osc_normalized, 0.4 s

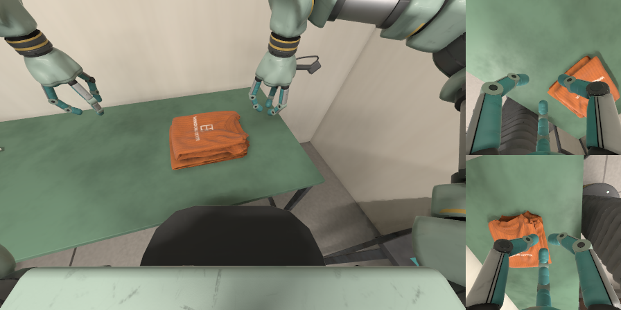R 492 -99 1088, 9 3 -100, -89 44 -7, 20, tips 0 -18 147, 16 9 146, -15 9 146. L 498 420 1088, 10 2 -99, 99 -3 10, 55, tips 0 35 147, 31 -18 147, -31 -18 147. Base. Head 0 52. Camera 102 -1 1363, 61 0 -79, 0 -100 0

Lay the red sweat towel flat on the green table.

[0.000, 0.002, 0.000, 0.000, 0.000, 0.000, 0.72, 0.000, 0.000, 0.000, 0.000, 0.000, 0.000, 0.000, 0.000, 0.000, 0.000, 0.002, -0.001, 0.000, 0.000, 0.000, 0.23, 0.000, 0.000, 0.000, 0.000, 0.000, 0.000, 0.000, 0.000, 0.000, -0.169, 0.633, 0.105, 0.000, 0.000]
